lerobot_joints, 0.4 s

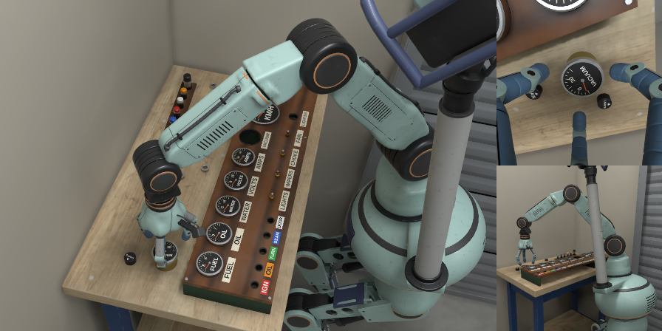R joints -33 27 89 -7 55 -4, 437 289 73, 0 0 -100, 76 65 0, 74, tips 0 -45 147, 39 23 146, -39 23 147. Torso joints 172. Camera 172 896 1084, 11 -65 -75, -97 -22 5
{"j1.pos": -33.0, "j2.pos": 27.4, "j3.pos": 89.1, "j4.pos": -7.4, "j5.pos": 54.8, "j6.pos": -3.5, "grip.pos": 52, "thumb_x.pos": 0.0, "thumb_y.pos": -44.7, "thumb_z.pos": 146.5, "index_x.pos": 38.8, "index_y.pos": 22.6, "index_z.pos": 146.3, "middle_x.pos": -38.8, "middle_y.pos": 22.7, "middle_z.pos": 146.9, "t1.pos": 172.0}

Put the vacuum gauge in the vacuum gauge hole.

{"j1.pos": -33.0, "j2.pos": 28.1, "j3.pos": 88.5, "j4.pos": -7.0, "j5.pos": 54.5, "j6.pos": -3.5, "grip.pos": 52, "thumb_x.pos": 0.0, "thumb_y.pos": -44.5, "thumb_z.pos": 146.7, "index_x.pos": 38.5, "index_y.pos": 22.0, "index_z.pos": 146.6, "middle_x.pos": -39.0, "middle_y.pos": 22.5, "middle_z.pos": 146.7, "t1.pos": 172.0}
